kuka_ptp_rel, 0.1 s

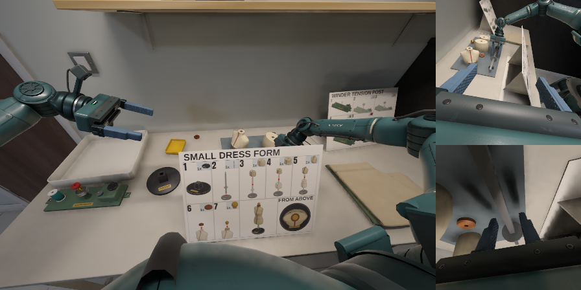R joints 90 64 -121 74 -46 56 -92, 483 -383 48, 9 49 -87, -99 17 0, 40. L joints 77 45 -66 87 141 -69 114, 486 78 334, -16 -92 -35, -99 17 0, 110. Torso joints 410. Base. Head -16 41. Camera 110 -23 546, 72 -21 -66, -28 -96 0

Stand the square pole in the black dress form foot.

R: PTP_REL {A1 0.49, A2 -0.90, A3 -1.96, A4 -0.16, A5 1.58, A6 -1.17, A7 -0.78}
L: PTP_REL {A1 0.05, A2 0.03, A3 0.02, A4 0.06, A5 0.01, A6 0.01, A7 0.07}
